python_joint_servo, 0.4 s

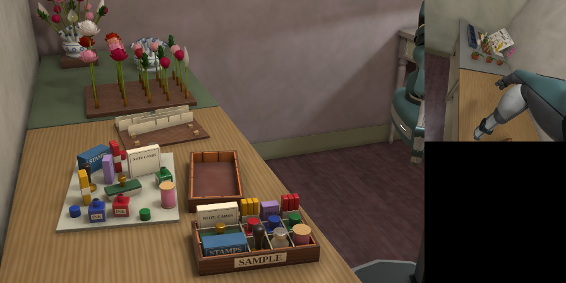R joints -69 21 83 39 0, 267 589 328, 0 0 -100, 36 93 0, 96, tips 15 -12 123, 21 106 124, 4 106 125. Torso joints 618. Base. Camera 513 1244 637, 11 -89 -44, -99 -11 -2
arm.servo_j([-1.208, 0.367, 1.447, 0.682, 0.007])
arm.gripper.move(0.096)
arm.move_thumb(0.015, -0.012, 0.123)
arm.move_index(0.021, 0.106, 0.124)
arm.move_middle(0.004, 0.106, 0.125)
torso.move(0.618)
base.move(0.000, 0.000, 0.000)

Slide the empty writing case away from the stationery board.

arm.servo_j([-1.181, 0.332, 1.520, 0.640, 0.011])
arm.gripper.move(0.081)
arm.move_thumb(0.015, 0.000, 0.124)
arm.move_index(0.021, 0.093, 0.125)
arm.move_middle(0.004, 0.094, 0.125)
